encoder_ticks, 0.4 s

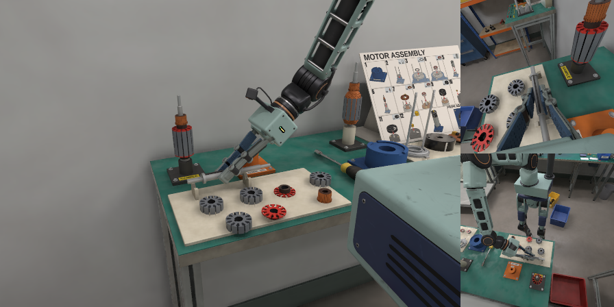R joints 15 65 16 89 46 50 40, 538 178 46, -8 75 -65, 99 10 0, 15. Torso joints 427. Base. Camera -102 312 362, 90 -21 -38, -24 -97 -4
2217,2787,2227,3059,2574,2617,2500,15,427,0,0,2048

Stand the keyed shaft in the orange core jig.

2089,2703,2138,3002,2427,2683,2604,0,427,0,0,2048
